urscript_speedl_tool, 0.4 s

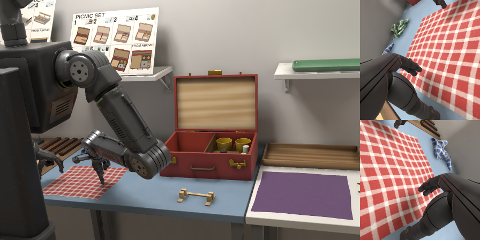R -349 621 1373, 11 99 5, -28 -1 96, 75, tips 12 -4 104, 20 83 105, 5 83 105, -8 34 56, -18 33 50. L -565 621 1443, -6 99 11, -79 2 -62, 75, tips 12 5 104, 20 -83 106, 5 -83 105, -8 -34 56, -18 -33 50. Base. Camera 1468, -2 29 96, 100 8 0

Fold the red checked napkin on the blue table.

speedl(in_tool([-0.037, 0.035, 0.025, 0.06, 0.12, 0.61]), a=5) # right
rq_move(16) # right
set_thumb([0.000, 0.000, 0.000]) # right
set_index([0.000, 0.000, 0.000]) # right
set_middle([0.000, 0.000, 0.000]) # right
set_ring([0.000, 0.000, 0.000]) # right
set_little([0.000, 0.000, 0.000]) # right
speedl(in_tool([-0.021, -0.040, 0.024, -0.05, 0.12, -0.60]), a=5) # left
rq_move(17) # left
set_thumb([0.000, 0.000, 0.000]) # left
set_index([0.000, 0.000, 0.000]) # left
set_middle([0.000, 0.000, 0.000]) # left
set_ring([0.000, 0.000, 0.000]) # left
set_little([0.000, 0.000, 0.000]) # left
set_base([0.000, 0.000, 0.000])
